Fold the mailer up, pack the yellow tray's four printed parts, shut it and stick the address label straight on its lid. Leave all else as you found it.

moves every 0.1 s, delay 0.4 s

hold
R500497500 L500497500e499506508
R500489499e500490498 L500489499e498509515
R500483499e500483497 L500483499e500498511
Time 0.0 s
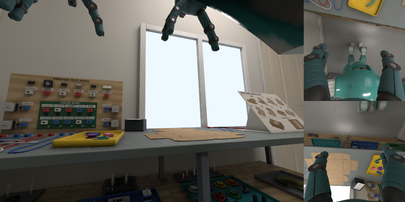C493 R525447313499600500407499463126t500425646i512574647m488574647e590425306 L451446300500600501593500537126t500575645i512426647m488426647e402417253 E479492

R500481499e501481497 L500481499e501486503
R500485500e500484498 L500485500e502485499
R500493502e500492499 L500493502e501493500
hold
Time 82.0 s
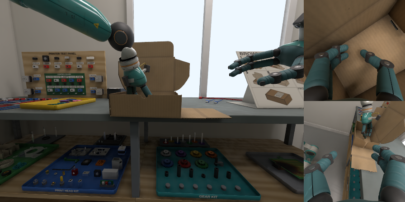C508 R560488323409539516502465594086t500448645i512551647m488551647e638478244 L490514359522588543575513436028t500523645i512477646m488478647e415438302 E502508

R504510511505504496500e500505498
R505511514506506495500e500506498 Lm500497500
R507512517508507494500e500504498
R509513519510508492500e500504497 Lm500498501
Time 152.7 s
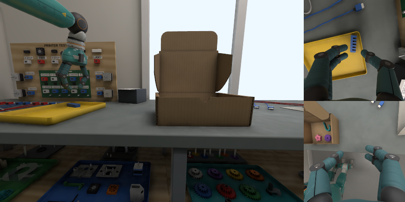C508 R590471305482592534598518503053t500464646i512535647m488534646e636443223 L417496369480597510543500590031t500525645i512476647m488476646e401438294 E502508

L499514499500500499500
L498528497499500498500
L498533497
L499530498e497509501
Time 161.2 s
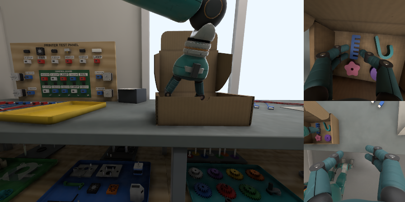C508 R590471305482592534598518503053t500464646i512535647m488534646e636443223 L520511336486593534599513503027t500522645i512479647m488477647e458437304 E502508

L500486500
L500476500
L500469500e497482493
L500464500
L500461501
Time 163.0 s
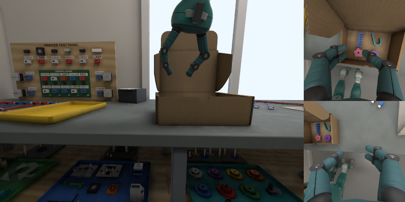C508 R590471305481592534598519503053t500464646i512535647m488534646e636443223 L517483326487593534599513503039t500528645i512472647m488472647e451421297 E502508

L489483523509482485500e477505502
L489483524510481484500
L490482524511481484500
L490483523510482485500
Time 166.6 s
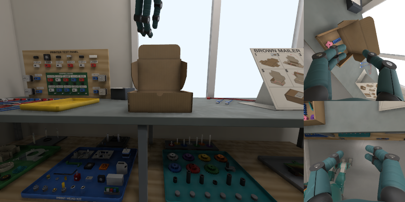C508 R590471305482592534598518503053t500464646i512535647m488534646e636443224 L498450347502567574544432559040t500529645i512472647m488472647e423419294 E502508

R456513532502501498500t500505500i500495500m500495500 L513496535499488486500
R452513534503500498500t500504500i500496500m500496500 L513495532500489487500
R452513535504501498500i500496500 L511496528500490489500
R452513534504501498500t500503499i500499500m500499500e477501557 L509496522500492491500
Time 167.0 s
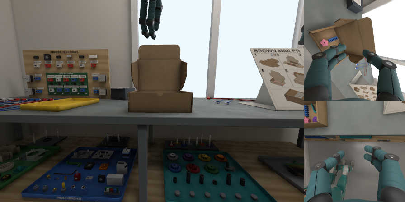C508 R583473311483592536598517503044t500469646i512531646m488529647e636442230 L500449354502567574533429563040t500529645i512472647m488472647e426420296 E502508

R452514534503501498500t500509498i500494499m500494499e471500555 L506498517500493493500
R452513534504500498500t500501500i500498500m500499500 L503499509501496496500
R453514533504500498500t500499500 L501500503
R457519532503501498500t500496501
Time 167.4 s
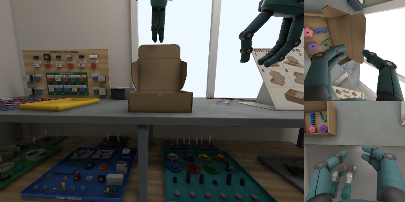C508 R562479325486591540599514503034t500474646i512526646m488525647e630442256 L505447367502567574509426567040t500529645i512472647m488472647e435423299 E502508

R463526531502501499500
R476532525
R489535519e488514513
R497532513501500500500
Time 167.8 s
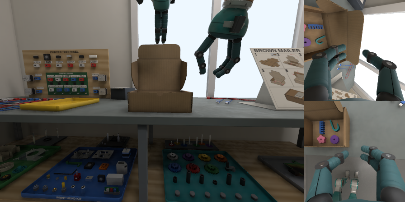C508 R541485340489589544599510503030t500477645i512524646m488523646e616443279 L506446370502567574502426567040t500529645i512472647m488472647e438424300 E502508

R500524508
R501513504
hold
R501500500
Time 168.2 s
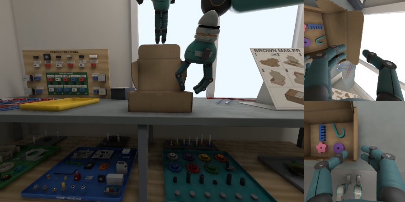C508 R532499350491589545600510502031t500475645i512524646m488523646e605449290 L506446370502567574502426567040t500529645i512472647m488472647e438424300 E502508

hold
Rt500504500i500497500m500496500 L501500503499501500500
R500501501t500505500i500496500 L504501516496502500500
Rt500505500m500495500 L508505528492504500500
R500501501t500505500i500496500m500495500 L508520529488504501500
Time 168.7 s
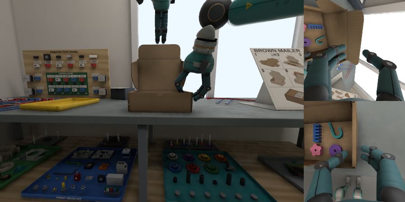C508 R532504352491589545600510502031t500475645i512524646m488523646e604452291 L506446370502567574502425567040t500529645i512472647m488472647e438424300 E502508

Rt500505500i500496500m500495500 L506532523488503501500
Rt500505500i500496500m500495500 L502531512498501500500
Rt500505500i500496500m500495500 L499523503509500499500
R499499500t500505500i500496500m500495500 L499516498513500498500
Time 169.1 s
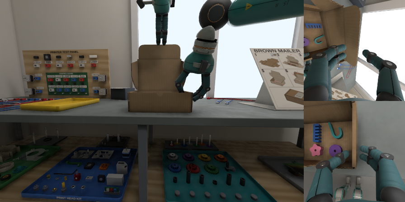C508 R532504352491589545600510502024t500479645i512521646m488520646e604453291 L508447377504571570504430571040t500529645i512472647m488472647e443426301 E502508

Rt500505500i500496500m500495500 L500511498511500498500
Rt500505500i500496500m500501500 L500505499
Rt500500499i500496501m500501500 L500501500502500500500
Rt500499499i500496500 Le499496498
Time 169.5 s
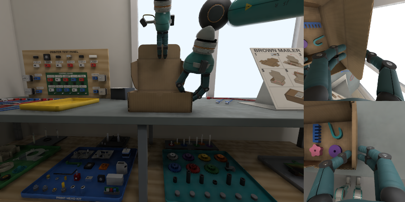C508 R532504352491589545600510502014t500485645i512517646m488514646e604453291 L509460383505574567506433574040t500529645i512472647m488472647e445433304 E502508

Rt500505498i500498499m500495499
Rt500513495i500493496m500490496
R500501500t500520491i500489494m500485494 L500500500501500500500
R500502500t500520490i500487494m500485493 L500500498507500500500
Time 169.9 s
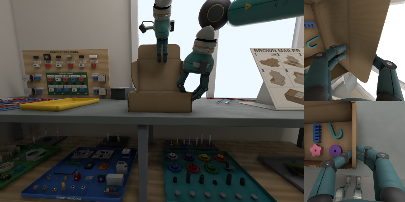C508 R532504352490589545600510502008t500488646i512513647m488514647e604453291 L509462382506567574505426567040t500529645i512472647m488472647e441434305 E502508

R500503500t500518491m500485494 L499500496513500499500
L499500495517500498500
R500503500 L499500495519500498500
L499501496519500498500
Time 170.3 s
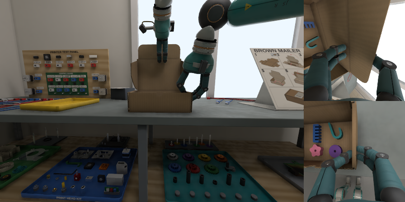C508 R532504352491589545600510502005t500490645i512512646m488512646e604453291 L509462382506566575505425566040t500529645i512472647m488472647e441433304 E502508

L499502498519500498500i500502500
L499503499519499499500i500504500
L499505499520499498500i500502500m500501500
L499507499519500498500t500495499i500504499m500503499
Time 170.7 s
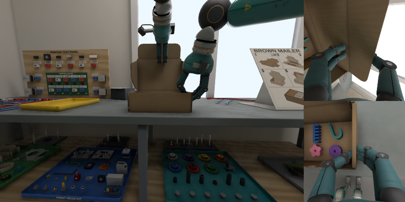C508 R532504353491588546600510502004t500490645i512512646m488512646e604453292 L509462380507547588504412547041t500529645i512470647m488472647e435434304 E502508

L499510500518500499500t500492498i500506499m500506499e507501501
L501515500516500499500t500490498i500506499m500506499e525476493
L500518502513500499500t500492498e540462486
L498517503511500499500t500496500i500499501m500501500e548467484
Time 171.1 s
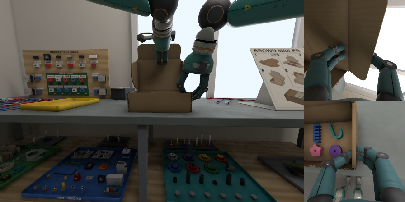C508 R532504353490588546600510502004t500490645i512512646m488511646e604453292 L509462379508521598501402521043t500530646i512470647m488472647e433438306 E502508

L497517504513499499500t500500501i500495501m500498500e554481485
L496519502515498498500t500501501i500494502m500497501e556499489
L497518500508499499500t500501500i500494502m500496501e534506495
L498517498495499501500i500493502e502503501
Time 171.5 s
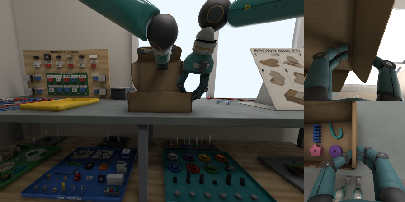C508 R532504353491588546600510502004t500490645i512512646m488511646e604453292 L510466378509498600499400498030t500525644i512478644m488478646e443431303 E502508

L498515498487499502500t500497499e483499504
L498513500483500502500e477497504
L498512500482500502500t500488498i500501500m500502499e476497503
L499511500482500502500t500480496i500507498m500507498e477499503
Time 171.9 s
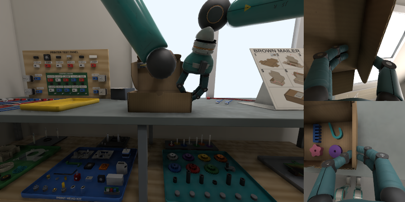C508 R532504353490588546600510502004t500490645i512512646m488511646e604453292 L509471378509480598497402480036t500531646i512478645m488477646e462427299 E502508

L499510500487500502500t500473493i500512497m500512496e485500502
L499508501t500472493i500511497m500511497e493502502
Lt500495500i500495502m500492502e498503502
L500505501498499500500
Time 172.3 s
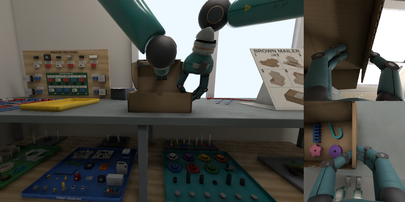C508 R532504353491588546600510502004t500490645i512512646m488511646e604453292 L509475377509500600500400500048t500538646i512472646m488474646e453425300 E502508

L500503501t500510503
Lt500505501
Lt500502500
Rt500510496i500493497m500492497 L500498498497499500500t500508500i500492500m500492500
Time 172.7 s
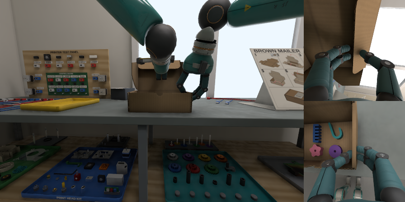C508 R532504353491588546600510502004t500490645i512512646m488511646e604453292 L509477377509511599501401511021t500521643i512481644m488484644e449425300 E502508

R501501499t500501500i500499500m500499500 L500493491490498501500t500517499i500484500m500484500e490492496
R501499499t500499500i500501500m500501500 L498486485483497501500t500518499e482486493
R500500500t500498500i500503500m500503500 L495481483476497501500t500515498e475485492
R500500500t500497499i500504500m500504500 L492477484472498502500t500507499e470492495
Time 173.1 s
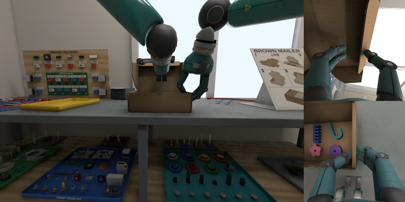C508 R532504353491588546600510502004t500490645i512512646m488511646e604453292 L509478377508512599501401512043t500532646i512473647m488472647e449425300 E502508

Rt500492500i500508500m500507500 L488476489469500503500t500497500e469501499
Rt500482500i500516501m500515500 L484477494469502505500t500493501i500499500e478501499
Rt500476500i500522500m500521500 L483476498471505506500
Rt500474500i500525500m500525500 L480475497477508508500
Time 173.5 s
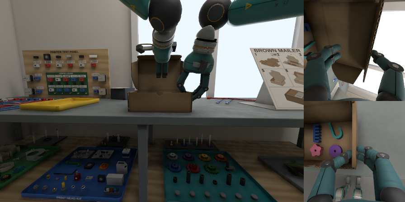C508 R532504352491589545600510502009t500488646i512513646m488513647e604453291 L508473371503535594501406535075t500550645i512458647m488458647e442420297 E502508

Ri500517500m500518500 L475473492489512510500t500498500
L470480495498516511500
L466497508501518512500
R500494498t500499500 L466512518501517512500
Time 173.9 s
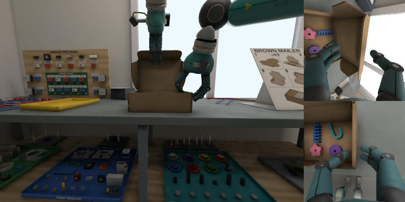C508 R532504352491589545600510502037t500472646i512527647m488526647e604453291 L501463368502572569507431572073t500547645i512457647m488457647e433419296 E502508

R500480494 L470517521501515510500
R505466491 L475515518501513509500
R515457490 L479512515500511507500
R522455494500502501500 L485508511500507505500
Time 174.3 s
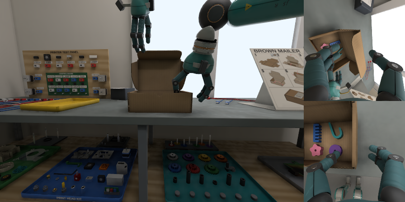C508 R532504352490589545600510502071t500455646i512544647m488543647e604453292 L489456367504579562533441573072t500545645i512457647m488457647e423418294 E502508

R522458500501507504500 L494504505
R516466507502515508500 L499501501501501501500
R507476515503522511500e499492498
R501484520504526513500e494494503 L499500500500500500500
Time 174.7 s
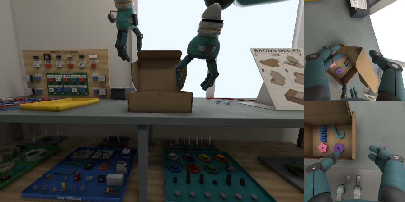C508 R535491349491589546600510502072t500455646i512544647m488544647e607447288 L477462375505579561555447564071t500545645i512457647m488457647e415424294 E502508

R498487522504527514500e491496506
R498487522504528515500 L500500500e501497499
R499486521504528515500
R498486521504525513500
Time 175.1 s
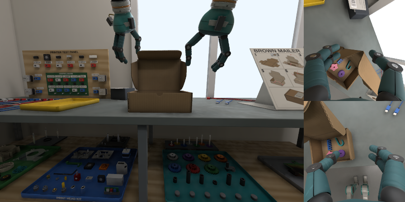C508 R542476352490586550596521482072t500455646i512544647m488544647e609442284 L476464376505579562558448562071t500545645i512457647m488457647e414424295 E502508

R495487523504521511500
R491489525503516508500
R487491524
R488494519
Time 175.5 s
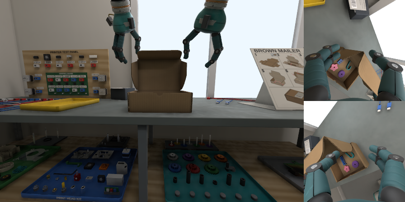C508 R541470361494582558574542448072t500455646i512544647m488544647e605441287 L475463376505579562558448562071t500545645i512457647m488457647e414424294 E502508

R494497509501500500500
R499499502
hold
hold
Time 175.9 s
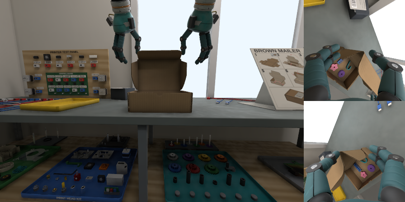C508 R538465371498579561554552434072t500455646i512544647m488544647e596440293 L475464376505579561558448562071t500545645i512457647m488457647e414424294 E502508

hold
hold
L500500501
hold
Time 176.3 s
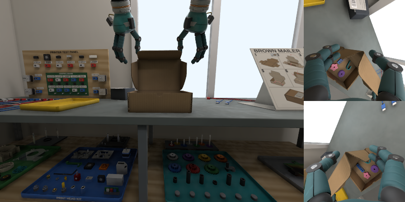C508 R536464374498579562554552435072t500455646i512544647m488544647e594440294 L475464376505579561558448562071t500545645i512457647m488457647e414424294 E502508

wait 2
R499511508 L502511508
R498523516 L504523516
R497529515 L505530515
R495526508501500500500 L506527508501500500500
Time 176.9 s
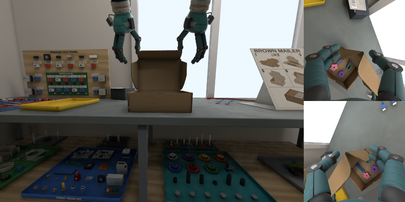C508 R536464374498579562554552435072t500455646i512544647m488544647e594440294 L475464376505579561558448562071t500545645i512457647m488457647e414424294 E502508

R491516494508500499500 L508517493508500500500
R487507482515500499500 L510507481515500500500
R488504480516500500500 L510503479516500499500
R490505484514499500500 L508504484514500499500e495497496
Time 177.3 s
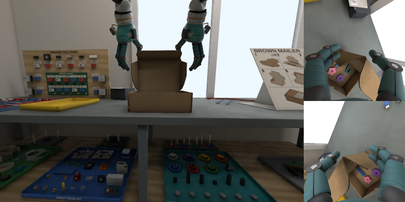C508 R535472378499579561554552434072t500455646i512544647m488544647e592443296 L477472381505579561558448562071t500545645i512457647m488457647e417428297 E502508

R494506488514499500500e509504496 L505506488514500499500e495499497
R497506488514500500500 L502506488514500500500
R498506488513500499500 L500507488513500500500
R499508489513500499500 L500508489513500499500
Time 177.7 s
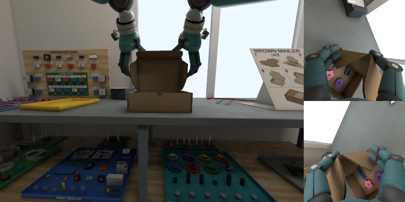C508 R531476374499567574555562444072t500455646i512544647m488544647e596447295 L481476376505567574558438552072t500545645i512457647m488456647e414428297 E502508

R500510491512500499500 L499509492512500500500
R501511493509499497500t500501500 L498511494509500503500
R503512493504498490500 L497512493505502509500
R504513493499497484500 L495512493501503515500e507496501
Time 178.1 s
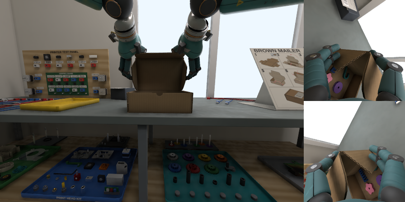C508 R529478369499550587555572459073t500454646i512544647m488544647e600449293 L482478371506550586558428538072t500545645i512457647m488456647e411429296 E502508

R505515494497497481500t500502500 L495513494499503519500e510492501
R505514496497497481500 L496513496499503519500e511494502
R503514497498497486500t500502500 L497514497499503514500t500499500
R502515497498498490500 L497515497499502510500
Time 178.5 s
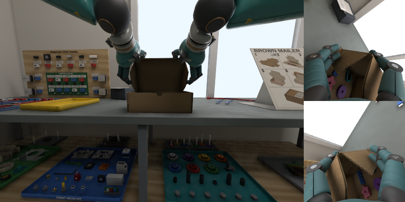C508 R530481365500538593560574470073t500454645i512544647m488544647e602453293 L482482368505538592562426527072t500546645i512457647m488456647e411432297 E502508

R501511499 L498510498
R501504500500500498500
hold
hold
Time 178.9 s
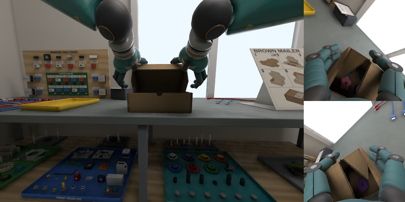C508 R531487363506540591578555471072t500455645i512544647m488544647e600452294 L480487365500540592580445525072t500545645i512457647m488456647e415431298 E502508

R503489500497499498500i500496500m500496500
R505477499492496497500i500488500m500488500
R503470497486492497500t500499500m500488500e511470485
R501470496480489497500t500504500i500499500m500499500
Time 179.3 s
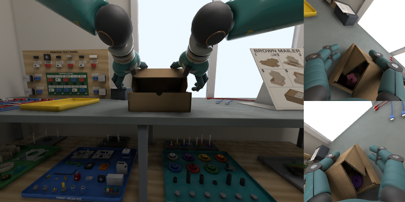C508 R532490362507541591581551471072t500455645i512544647m488544647e600453294 L479490365498541591582448524072t500545645i512457647m488456647e416431299 E502508

R498471495476488498500t500513499i500497499m500497499
R496474495475489499500t500507500i500497500m500497500
R492482495478501503500t500501500i500497500m500497500 L501501500500500501500
R488491494482515507500t500507499i500491499m500490499
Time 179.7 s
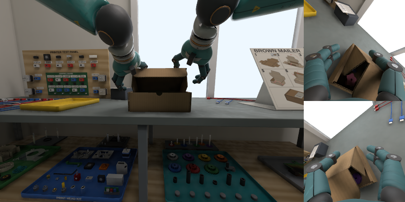C508 R533483361503551586584545470063t500456645i512536647m488536647e603446291 L479490365498541591582448524071t500545645i512457647m488456647e416431299 E502508

R487497495485522508500t500503500i500498500m500498500
R487497495487525509500t500506499i500496499m500496499
R488498495488526509500t500501501i500502501m500502501
R488499496488526508500e474493508
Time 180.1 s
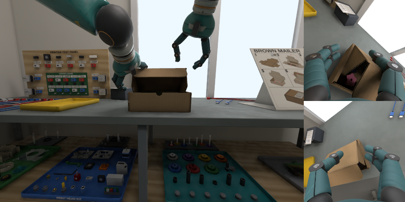C508 R531472359494577564588534466052t500463645i512533647m488533647e601436289 L479490365498541591582449525071t500545645i512457647m488456647e416431299 E502508

R488499496488525508500
R488498496488525509500i500501500m500501500
R488498496488525509500
R488499497488525508500
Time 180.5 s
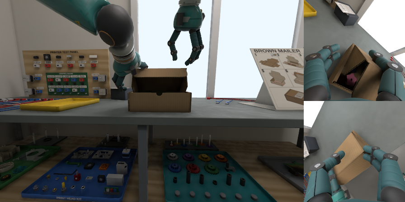C508 R526471356503589546564534431044t500468645i512529646m488529646e589434294 L479490365498541591582449525071t500545645i512457647m488456647e416431299 E502508

R489500497489524508500 Lt500500501
R490503497490522507500
R491514499494514505500
R491525502497506502500
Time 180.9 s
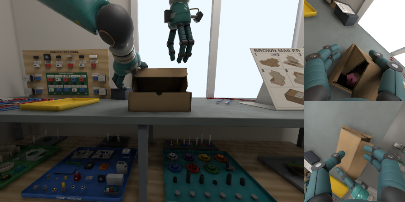C508 R520470353505596527529524407046t500468646i512531647m488531647e578432297 L479490365498541591582449525071t500545645i512457647m488456647e416431299 E502508

R495526503499502501500
R498520503 L499498501t500499500
R500510501 L498487503499501501500t500499499
R500503500 L498477505497503502500
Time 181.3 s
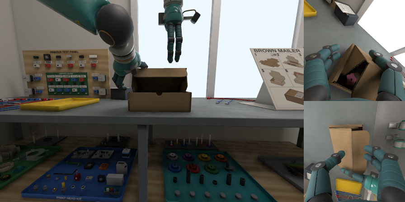C508 R516473352501599512498512401046t500468646i512531647m488531647e572434300 L479490365498541591582449525072t500545646i512457647m488456647e416431299 E502508

L503481510492510505500e490485488
L508493515487517509500e494485489
L510499518484520511500e499487492
L511499518483521512500e504491496
